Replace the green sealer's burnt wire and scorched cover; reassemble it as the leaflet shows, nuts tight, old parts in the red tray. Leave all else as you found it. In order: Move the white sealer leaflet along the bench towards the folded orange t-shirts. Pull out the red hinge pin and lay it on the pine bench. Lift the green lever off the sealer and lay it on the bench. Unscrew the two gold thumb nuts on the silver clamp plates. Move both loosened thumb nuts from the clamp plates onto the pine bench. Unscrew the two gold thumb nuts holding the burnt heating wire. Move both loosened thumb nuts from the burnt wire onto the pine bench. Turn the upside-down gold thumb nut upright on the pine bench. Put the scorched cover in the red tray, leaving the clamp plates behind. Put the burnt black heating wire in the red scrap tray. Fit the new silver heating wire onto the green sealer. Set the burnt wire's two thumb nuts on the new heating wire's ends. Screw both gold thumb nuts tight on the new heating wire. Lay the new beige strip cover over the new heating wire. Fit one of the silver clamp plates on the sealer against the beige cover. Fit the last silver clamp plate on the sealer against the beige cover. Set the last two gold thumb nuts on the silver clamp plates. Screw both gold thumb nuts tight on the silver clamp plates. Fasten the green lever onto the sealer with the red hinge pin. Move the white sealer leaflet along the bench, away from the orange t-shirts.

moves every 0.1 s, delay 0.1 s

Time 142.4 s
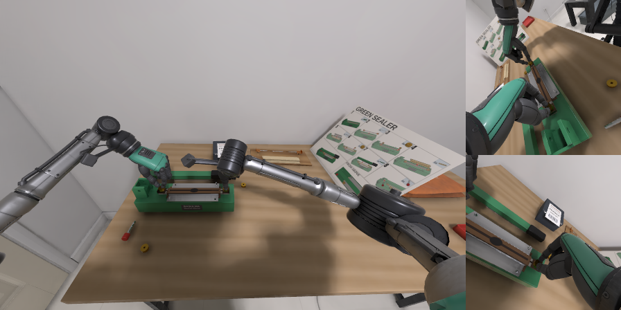C537 R497599342499600500508500600000t515538625i516556626m506543574r490540566l479539560e577570297 L442599340501600500401501512000t515462624i516444626m506456574r490460566l479461560e405564267 E488529

R501506498499475499500e522493496 L500505499500475501500
R501506499499451499500e541488490 L500505499499451501500
R500505499499439499500 L499505500499439501500
R500505499499438500500 L499505500500438500500t501500501
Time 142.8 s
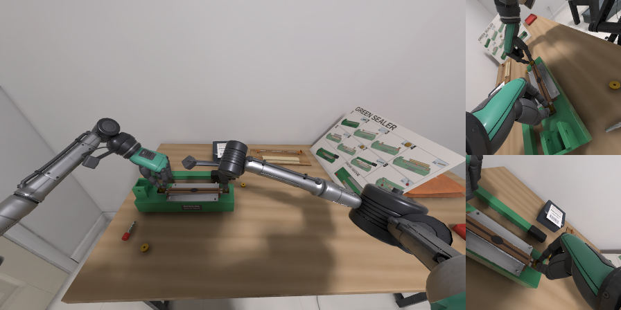C537 R497599342500600500485500599000t515538625i516556626m506543574r490540566l479539560e582568297 L442599341500600500401500489000t514462624i516445625m506456574r490460566l479461560e401567262 E488529

R500505499499440500500e525485492 L499505500500441500500i500498501
R500505499499444501500i500501500e513486498 L499505499500444500500e489509475
R499505499498445501500e500492504 L500505500500445500500e498512485
R499505499498445501500 L500505500500445500500
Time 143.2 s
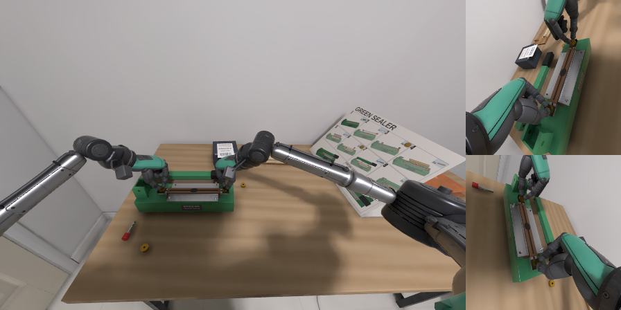C537 R497599342501600501416501555000t515538625i516556626m506543574r490540566l479539560e593562294 L442599341500600500442499418000t515462625i516445626m506456574r490460566l479461560e392571249 E488529

R499505499499443501500 L500505500500443500500t501501500i499498500
R499505499499440500500 L500505500500440500500
R499505497498437500500 L500505500500438500500
R500505497498436500500e447489522 L500505500500437501500t501501500i499497501
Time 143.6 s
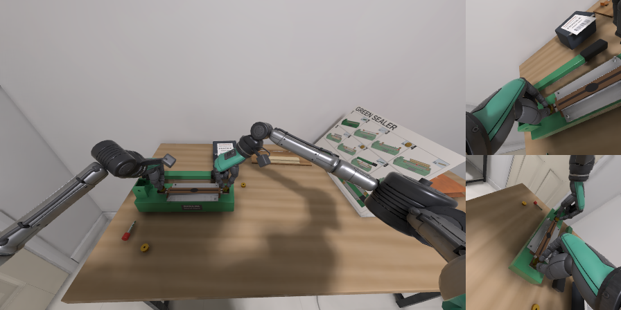C537 R497599343501600501405501468000t515538625i516557626m506543574r490540566l479539560e579561301 L442599341501600500530499405000t515462624i516445625m506456574r490460566l479461560e401578254 E488529

R501505498499450500500i500499500e457486516 L501504500500450501500
R501504499499474500500 L501504500500474501500t501501500
hold
hold
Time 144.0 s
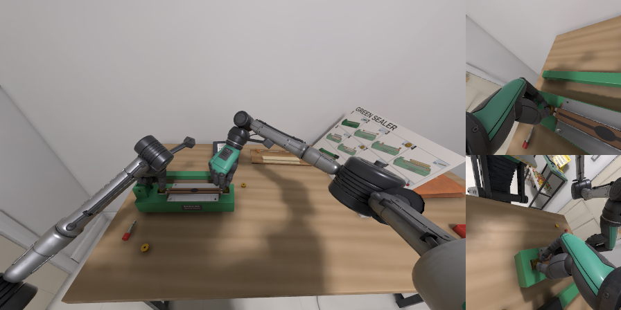C537 R497600342500600500436500423000t515538625i516556626m506543574r490540566l479539560e568557305 L442600341501600500575499434000t515462624i516445625m506456574r490460566l479461560e410580260 E488529

hold
Ri500500499
R501501500499501499500t500495499i499505499 L501501500500502500500t500508500i498490500
R501495500500505500500t500487499i499512499 L501494500500507500500t500515500i498483500
